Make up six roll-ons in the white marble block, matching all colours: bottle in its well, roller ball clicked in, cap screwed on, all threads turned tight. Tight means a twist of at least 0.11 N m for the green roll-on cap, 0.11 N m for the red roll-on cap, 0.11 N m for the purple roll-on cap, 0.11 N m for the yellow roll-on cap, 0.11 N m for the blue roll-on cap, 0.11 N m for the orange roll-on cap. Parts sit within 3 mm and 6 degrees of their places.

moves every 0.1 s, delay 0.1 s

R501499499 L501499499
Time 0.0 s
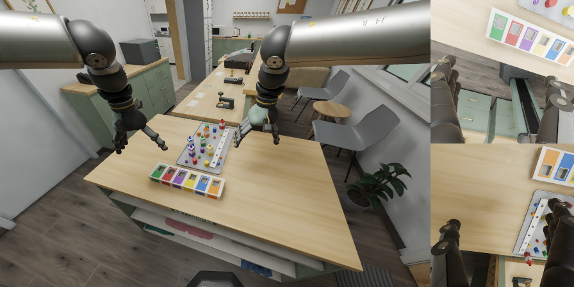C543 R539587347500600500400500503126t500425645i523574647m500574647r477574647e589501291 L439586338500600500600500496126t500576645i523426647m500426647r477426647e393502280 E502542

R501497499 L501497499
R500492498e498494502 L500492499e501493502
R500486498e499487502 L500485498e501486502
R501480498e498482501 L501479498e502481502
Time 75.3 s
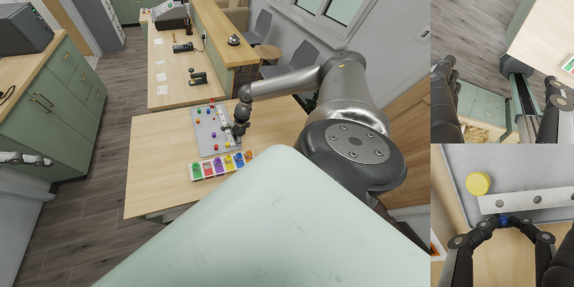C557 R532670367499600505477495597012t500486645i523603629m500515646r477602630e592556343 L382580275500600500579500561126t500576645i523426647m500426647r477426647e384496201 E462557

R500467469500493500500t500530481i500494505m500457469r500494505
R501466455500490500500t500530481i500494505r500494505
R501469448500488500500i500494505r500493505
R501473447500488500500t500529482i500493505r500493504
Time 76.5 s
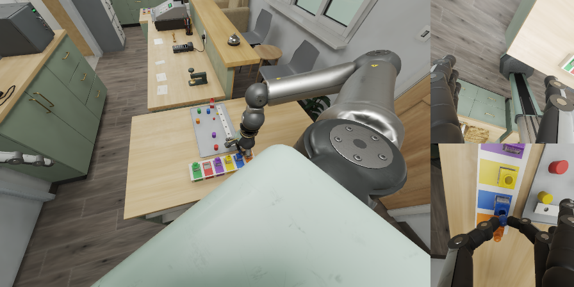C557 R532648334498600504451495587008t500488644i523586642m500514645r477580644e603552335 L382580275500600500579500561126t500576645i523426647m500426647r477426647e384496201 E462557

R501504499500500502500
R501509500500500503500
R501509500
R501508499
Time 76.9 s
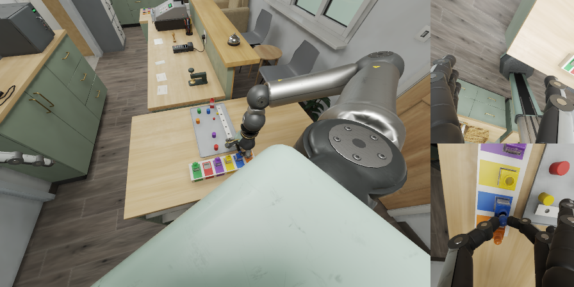C557 R533650334495600504451494587008t500488644i523586642m500514645r477578645e605552334 L382580275500600500579500561126t500576645i523426647m500426647r477426647e384496201 E462557

R500508499
R500508499
R500508499
R501510499
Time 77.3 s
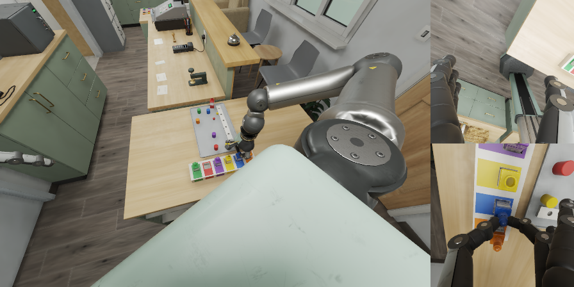C557 R532654334495600504451494587008t500488643i523586642m500514645r477578645e604553334 L382580275500600500579500561126t500576645i523426647m500426647r477426647e384496201 E462557

R501510499
hold
hold
hold
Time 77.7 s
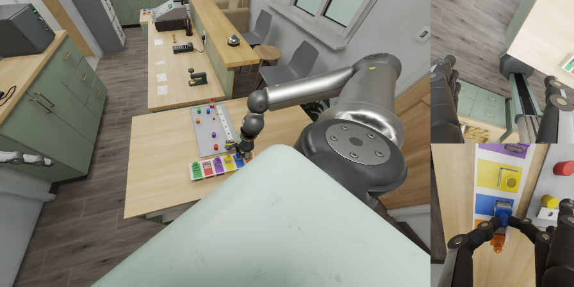C557 R532654335495600505451493587008t500489643i523586642m500514645r477578645e604554335 L382581276500600500579500561126t500576645i523426647m500426647r477426647e384496202 E462557

R501504500t500522488m500465480
R501500500t500508497m500487495
R501498500t500499500m500499500
R500497499m500500501
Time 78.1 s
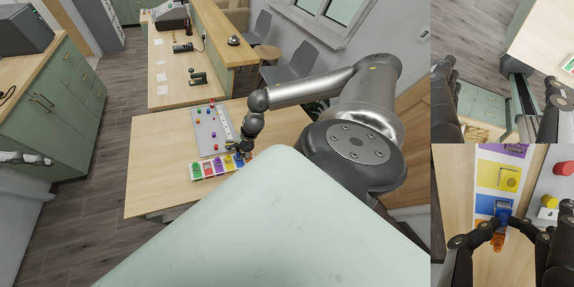C557 R532654334495600504451494587009t500488643i523586642m500515645r477578645e604553335 L382581276500600500579500561126t500576645i523426647m500426647r477426647e384496202 E462557

Rm500500499
R500498498t500500499m500500499
R501493499t500498499m500502499
R500486500500499500500t500491500i500505496m500506500r500508496
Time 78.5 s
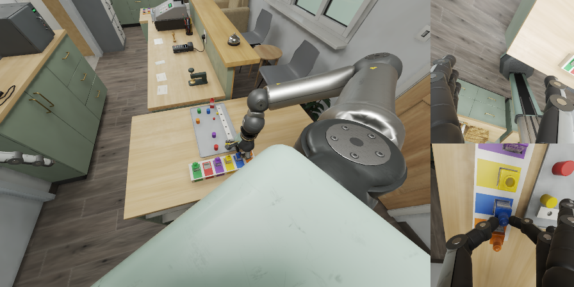C557 R532653334495600504451494587013t500486643i523586642m500517645r477578645e604553334 L382580275500600500579500561126t500576645i523426647m500426647r477426647e384496201 E462557

R497477503500494500500t500486501i500509494m500510501r500514492
R492473508500486500500t500488502i500512491m500508501r500514492
R485482518501472500500i500511492r500513491
R478496527501459500500t500496501r500510493e479494518 Le501500502
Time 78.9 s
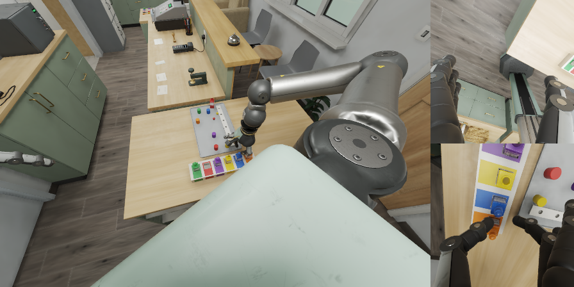C557 R531645336494600504442494581031t500476644i523594636m500524646r477588639e605551334 L382580275500600500579500561126t500576645i523426647m500426647r477426647e384496201 E462557

R475505532500453500500r500508494
R475510534501452500500i500504496
R476514531501452500500i500503497r500504497
R476515530501452501500i500503497
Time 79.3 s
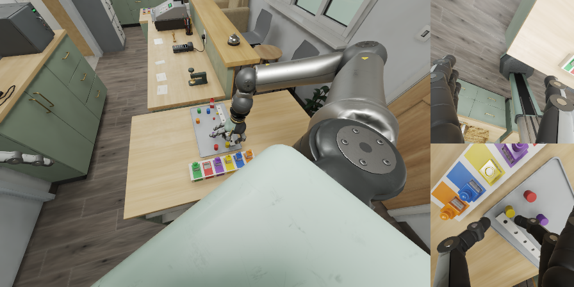C557 R521645350494600500404494527035t500473644i523600632m500526646r477598632e594550342 L382580275500600500579500561126t500576645i523426647m500426647r477426647e384496201 E462557

R476515530501452501500i500503498r500503498e464501519
R475516531501452501500e460499518
R474517532501452501500i500504497e457500516
R476519531501453501500i500502498e457504514
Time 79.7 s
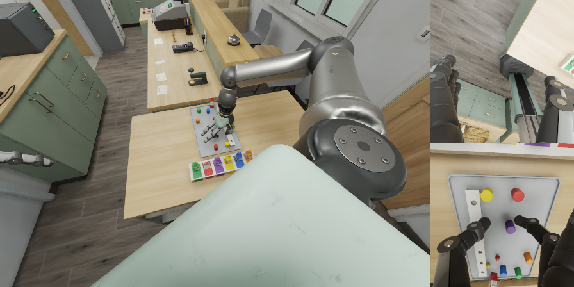C557 R509653363494600496410493456035t500473645i523601631m500526646r477602630e579550350 L382580275500600500579500561126t500576645i523426647m500426647r477426647e384496201 E462557

R481517525501461501500e462503511
R486513517501472501500
R493509510501484501500i500502498
R498506503501494500500i500503497
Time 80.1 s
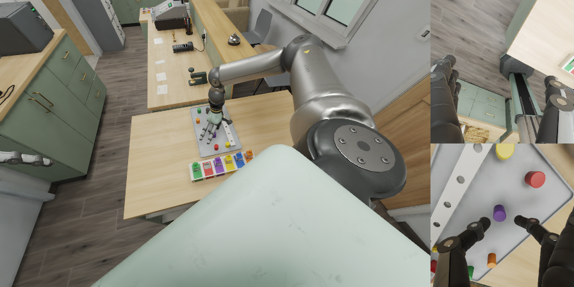C557 R501660374496600493449492414036t500473645i523600631m500526646r477602629e564551354 L382580275500600500579500561126t500576645i523426647m500426647r477426647e385495200 E462557

R500502499501498500500
hold
hold
hold
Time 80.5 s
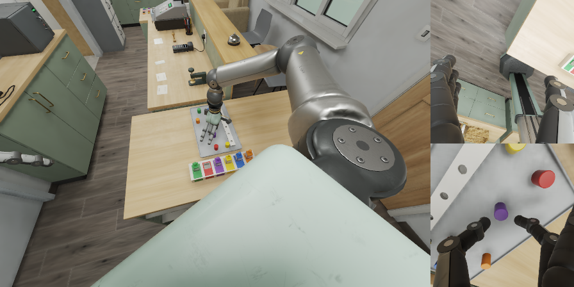C557 R500662376497600494455493411036t500473645i523600631m500526646r477602629e561552355 L382580275500600500579500561126t500576645i523426647m500426647r477426647e384495200 E462557

R500506499
R500513499
R501515499
R501512499
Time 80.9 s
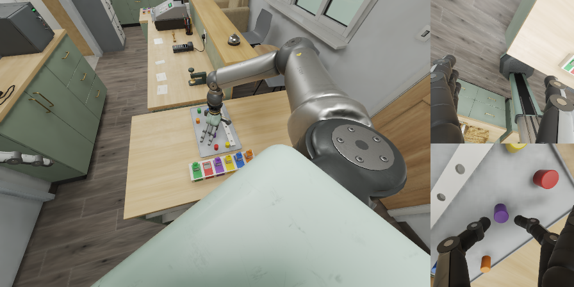C557 R500665376497600494455493411036t500473645i523600631m500526646r477602629e561553355 L382580275500600500579500561126t500576645i523426647m500426647r477426647e384495201 E462557

R501506499
hold
hold
R500499499t500501500i500502498m500499500
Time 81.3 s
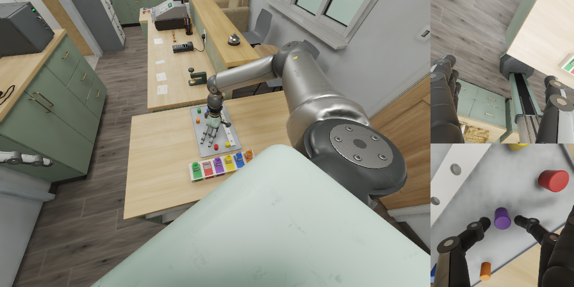C557 R500669376497600494455493411036t500473645i523600631m500526646r477602629e560555355 L382580275500600500579500561126t500576645i523426647m500426647r477426647e384495200 E462557

R500500499t500504500m500496500
Rm500496501
Rm500496501
Rt500504500i500503497m500496500
Rt500504501m500495500
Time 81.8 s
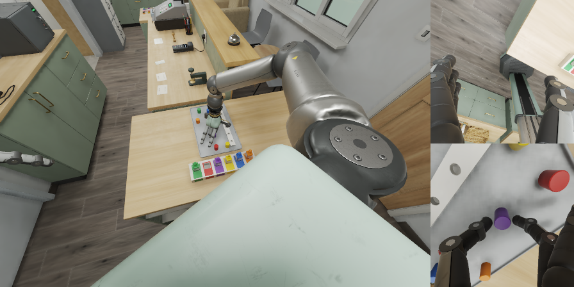C557 R500669376497600494455493411028t500476644i523599632m500522647r477602629e560555355 L382580275500600500579500561126t500576645i523426647m500426647r477426647e384495200 E462557

Rm500494500
Rt500504500
R500494499t500503499m500496499
R501488498500498500500t500509497i500501499m500487495r500496503
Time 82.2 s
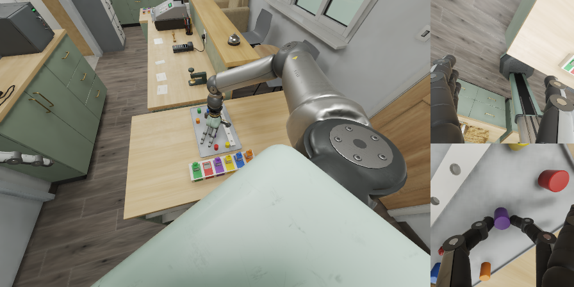C557 R500669376497600494455493411022t500479645i523599632m500519647r477602629e560555355 L382580275500600500579500561126t500576645i523426647m500426647r477426647e384495200 E462557

R501481494500489500500t500515494i500498501m500477490r500494505
R501476488500477500500t500517493i500495504m500475488r500494505
R502475481500464500500t500518493i500494504m500475488r500494505
R502478476499453500500i500496503r500494505e498481501
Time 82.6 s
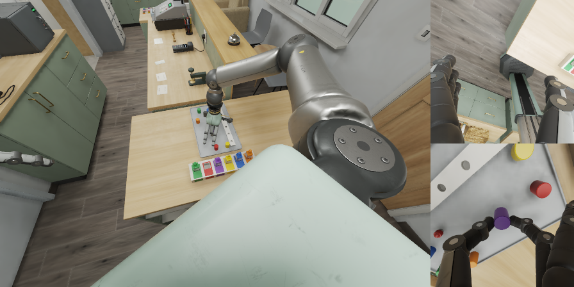C557 R500660372498600494478493403019t500480645i523593637m500517646r477597634e562551355 L382580275500600500579500561126t500576645i523426647m500426647r477426647e384495200 E462557

R502482474499448500500i500498502r500493505e496480501
R503485475500448500500r500493504
R503486475500447500500r500494504
R503486475499447500500i500499500r500493504
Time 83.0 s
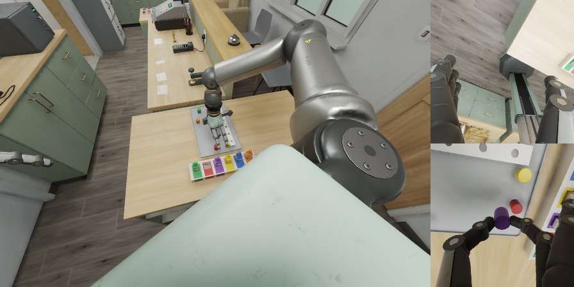C557 R501653362504600494554493416019t500481644i523589640m500517646r477589640e562543355 L382580275500600500579500561126t500576645i523426647m500426647r477426647e384496201 E462557

R503487474500447500500i500498501r500493504e495487500
R503488474500448500500i500497502r500495503e498492500
R503488474499448500500i500495503r500496502e501497500
R503488475499448500500e499496499
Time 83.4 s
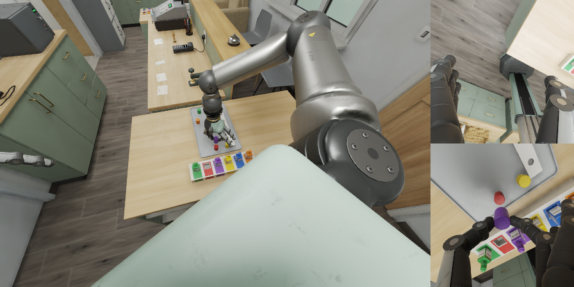C557 R503648351507600499598493481019t500481644i523587641m500517646r477583643e562539354 L382581275500600500579500561126t500576645i523426647m500426647r477426647e384496201 E462557

R503488475500447500500i500498501e497491499
R504490474500447500500i500499501r500498501e497491499
R503490474499447500500e500492500
R503490474499447500500e501493500
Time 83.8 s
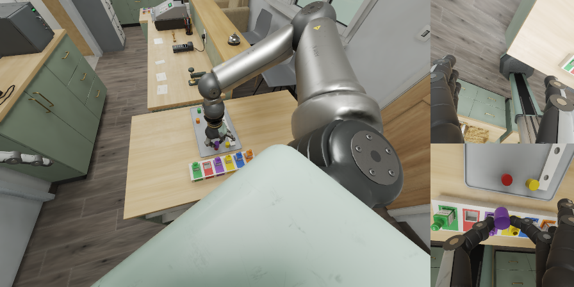C557 R504642340506600504581493558019t500481644i523585643m500517646r477580644e562535354 L382580275500600500579500561126t500576645i523426647m500426647r477426647e385495201 E462557

R504491474499447501500i500503498e499493498
R504494476500450501500
R503498480500459500500
R503503485499470500500
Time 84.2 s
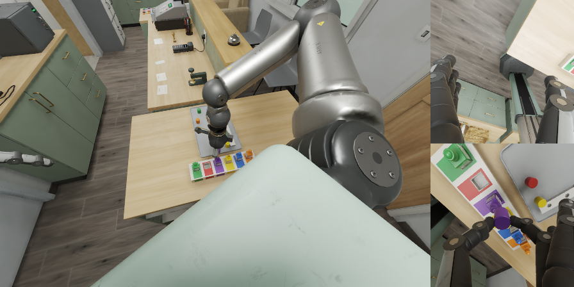C557 R505640330501600507517493598019t500481644i523586642m500517646r477579645e562533353 L382580275500600500579500561126t500576645i523426647m500426647r477426647e384496201 E462557

R502506492499483500500i500499500
R501506497
R500504499500499500500
Ri500496502m500475489
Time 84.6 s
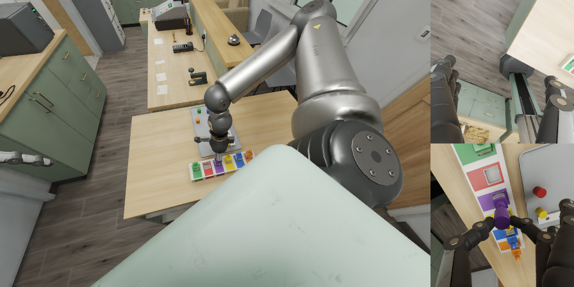C557 R506642327500600507496493600019t500481644i523586642m500517646r477579645e562535354 L382580275500600500579500561126t500576645i523426647m500426647r477426647e384496201 E462557

Ri500495503
hold
hold
R501503500
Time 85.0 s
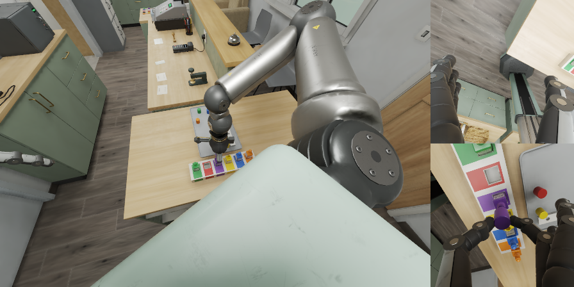C557 R506642327500600507495493600019t500481644i523582644m500517646r477579645e562535354 L382580275500600500579500561126t500576645i523426647m500426647r477426647e384496201 E462557

R500508501501499500500e499510502
R500511501501492500500e501517502
R500512500500485500500e502515501
R501511499500485501500e501509500
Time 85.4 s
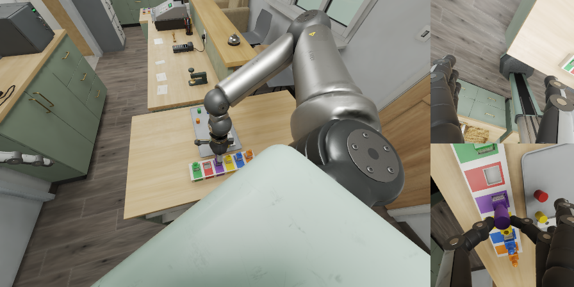C557 R506646327500600507487493599019t500481644i523581644m500517646r477579645e562539354 L382580275500600500579500561126t500576645i523426647m500426647r477426647e384495201 E462557

R501508499500489501500
R501504499500504500500
R501502499500521500500
R499500499500537500500
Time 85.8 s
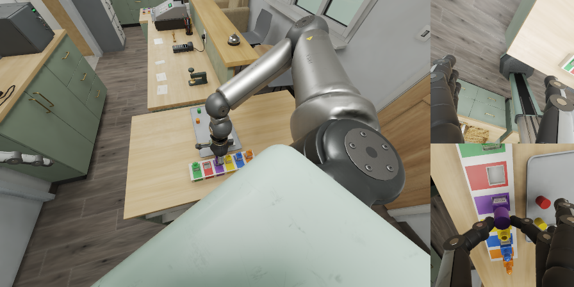C557 R506649327499600507484493598019t500481644i523581644m500517646r477579645e562542355 L382580275500600500579500561126t500576645i523426647m500426647r477426647e384496201 E462557

R499501499501549500500
R500501499501553499500e487502502
R501500499500555500500
R501500500500555500500e494501500
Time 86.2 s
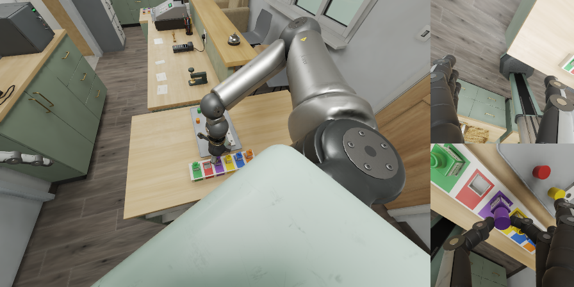C557 R505649327504600506554493584019t500481644i523581644m500517646r477579645e558542355 L382580275500600500579500561126t500576645i523426647m500426647r477426647e385495201 E462557

R501501500500555499500
R500501500500555499500
R501500500500555500500
R501500500501554500500e504504499
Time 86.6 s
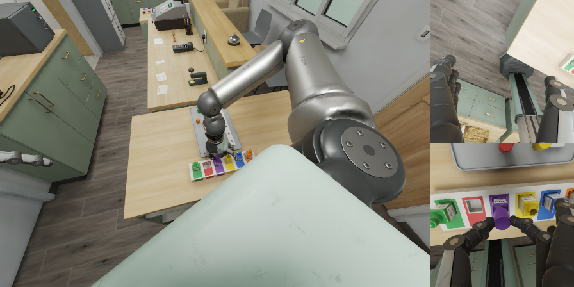C557 R505650327507600501598493516019t500481644i523581644m500517646r477579645e558544356 L382580275500600500579500561126t500576645i523426647m500426647r477426647e385496201 E462557

R501501500501555499500
R501501500500554500500
R501500500500555500500e512504498 Le500501502
R501501500500555500500
